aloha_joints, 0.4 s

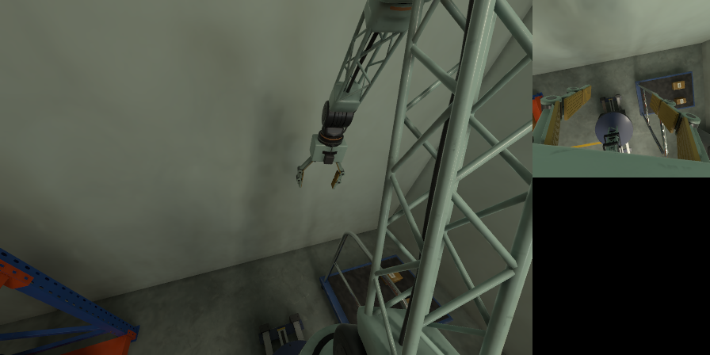R joints 20 23 124 1 28 -2, 616 -208 1114, 10 -2 -99, -32 -95 -1, 142. Torso joints 208. Base. Head -15 38. Camera 64 186 1651, 76 -20 -62, -26 -97 0
[0.345, 0.394, 2.166, 0.023, 0.482, -0.036, 0.81, 0.208, 0.000, 0.000, 0.000, -0.263, 0.663]

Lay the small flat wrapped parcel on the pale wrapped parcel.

[0.340, 0.393, 2.168, -0.003, 0.476, -0.009, 0.81, 0.208, 0.062, 0.000, -0.246, -0.262, 0.664]
